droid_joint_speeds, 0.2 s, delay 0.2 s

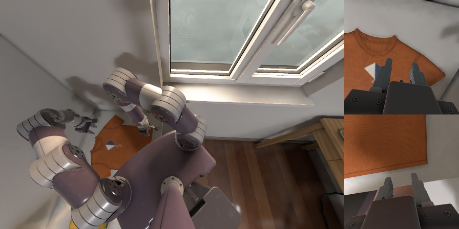R joints -29 38 35 112 1 -3 -21, 299 -55 108, -1 -1 -100, 76 -65 0, 40. L joints 7 64 15 64 0 37 43, 551 248 108, -1 0 -100, 76 -65 -1, 40. Torso joints 841. Base. Camera -7 -37 896, 35 -27 -90, -61 -79 0

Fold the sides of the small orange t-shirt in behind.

[0.02, 0.30, 0.06, -0.25, -0.01, -0.11, -0.01, 0.58, -0.01, 0.28, -0.03, -0.21, 0.00, -0.04, 0.01, 0.58, 0.000, 0.000, 0.000, 0.00]
